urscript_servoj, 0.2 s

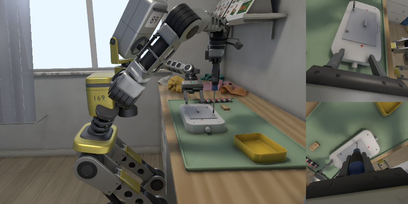R joints 141 17 -118 86 138 -87 79, 413 -59 216, 0 0 -100, -38 -92 0, 29. L joints 111 70 -115 120 135 -50 -61, 368 142 63, 0 -75 -66, -100 0 0, 70. Torso joints 232. Base. Camera 136 -999 383, 1 96 -27, 100 -2 -2
servoj([2.4540, 0.2898, -2.0542, 1.5056, 2.4128, -1.5215, 1.3721]) # right
rq_move(187) # right
servoj([1.9286, 1.2296, -2.0006, 2.0925, 2.3510, -0.8770, -1.0567]) # left
rq_move(93) # left
set_torso([0.232])
set_base([0.000, 0.000, 0.0000])

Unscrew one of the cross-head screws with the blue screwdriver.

servoj([2.4635, 0.2869, -2.0696, 1.5071, 2.4240, -1.5143, 1.8689]) # right
rq_move(254) # right
servoj([1.9220, 1.2238, -2.0116, 2.0945, 2.3320, -0.8697, -1.0548]) # left
